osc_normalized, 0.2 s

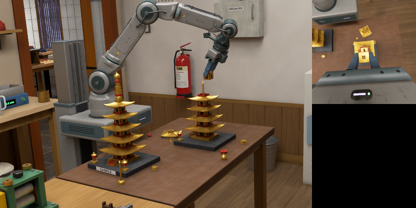R 479 239 331, -49 2 -87, 3 100 0, 31. Base. Camera 1373 -1442 631, -56 80 -22, 82 57 -6

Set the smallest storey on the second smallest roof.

[-0.060, 0.006, -0.005, 0.000, 0.000, 0.007, 0.99, 0.000, 0.000, 0.000]
